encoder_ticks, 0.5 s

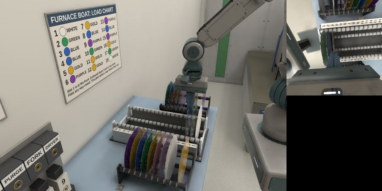R joints -30 5 -28 130 4 45 99, 405 18 165, 0 0 -100, 99 -17 0, 0. Torso joints 532. Base. Camera 404 749 572, 22 -87 -44, -97 -22 -5
1705,2109,1725,3527,2088,2562,3174,0,532,0,0,2048

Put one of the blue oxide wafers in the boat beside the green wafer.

1705,2123,1727,3534,2091,2544,3173,10,532,0,0,2048
